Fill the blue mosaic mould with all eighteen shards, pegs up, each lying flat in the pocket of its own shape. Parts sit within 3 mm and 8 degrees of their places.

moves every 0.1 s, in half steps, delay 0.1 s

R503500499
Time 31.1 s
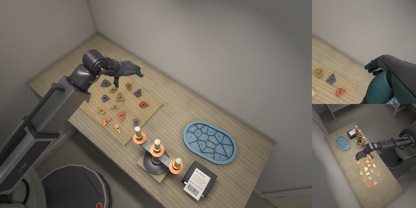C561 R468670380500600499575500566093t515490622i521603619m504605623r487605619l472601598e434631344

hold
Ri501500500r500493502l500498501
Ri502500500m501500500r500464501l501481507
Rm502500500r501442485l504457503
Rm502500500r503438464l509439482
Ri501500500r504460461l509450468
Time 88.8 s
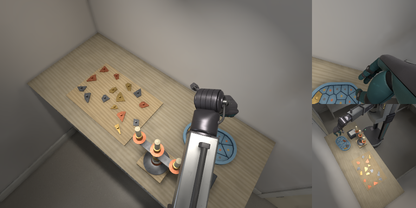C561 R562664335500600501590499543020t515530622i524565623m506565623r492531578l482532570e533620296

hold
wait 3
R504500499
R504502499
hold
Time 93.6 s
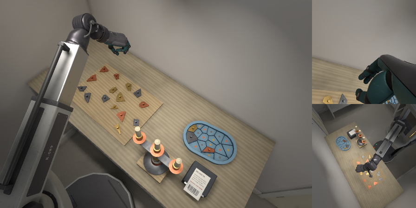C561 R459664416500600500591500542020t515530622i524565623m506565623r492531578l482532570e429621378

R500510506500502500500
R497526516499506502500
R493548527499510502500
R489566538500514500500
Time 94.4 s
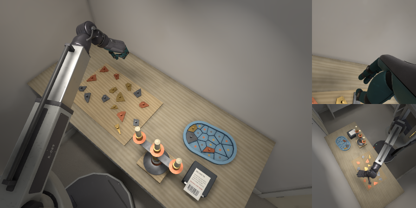C561 R453686428500600499596500528020t515530622i524565623m506565623r492531578l482532570e424637391

R470586532502518501500
R466586530500518500500
R465586528500518500500
R462586525500516500500
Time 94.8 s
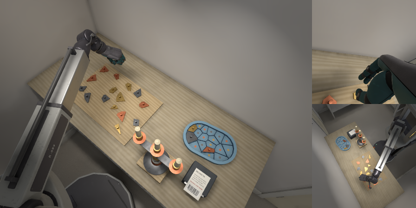C561 R445706435500600500599500514020t515530622i524565623m506565623r492531578l482532570e416654402

R468586518499514502500
R477580511499510502500
R488558504
R497532501502502501500
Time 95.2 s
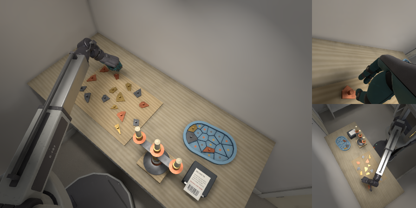C561 R438724439500600499600500504020t515530622i524565623m506565623r492531578l482532570e409670409

R502516501
R503506499
R503502499
hold
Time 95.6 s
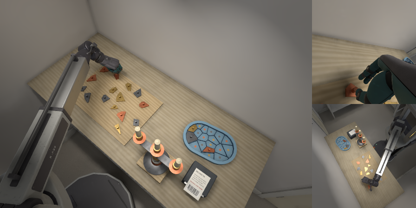C561 R438727439500600500600500504020t515530622i524565623m506565623r492531578l482532570e409674409

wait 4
R500498500
hold
hold
hold
R503510499
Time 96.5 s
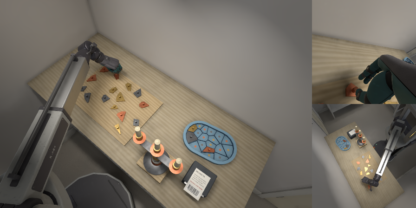C561 R438727439500600500600500504020t515530622i524565623m506565623r492531578l482532570e409674409

R503520497
R501530496
R501534498
R503528499
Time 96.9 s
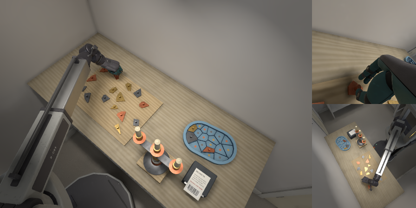C561 R438733438500600500600500504020t515530622i524565623m506565623r492531578l482532570e409678409

R503520499
hold
hold
Ri500496499m500498500
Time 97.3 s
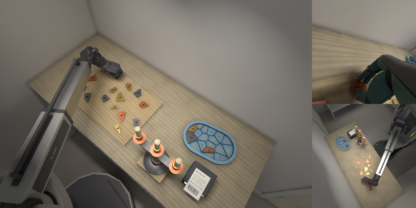C561 R438736438500600500600500504020t515530622i524565623m506565623r492531578l482532570e409682409

Rt500504501i500493499m500495500
R502500501
Rt500504500i500497499m500495500
R503500499t500505500i500498500m500495500
Rt500505500i500495499m500495500
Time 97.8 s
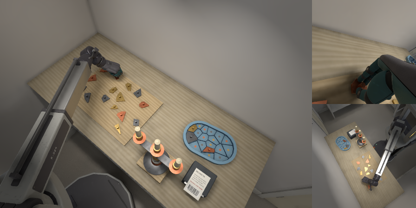C561 R438736439500600500600500504011t515533622i524559622m506561623r492531578l482532570e409682409

Rt500500499m500495500
Ri500495499m500500499
Rt500506498i499499500m500497499r500500499
Rt501508498r500499496l501500498
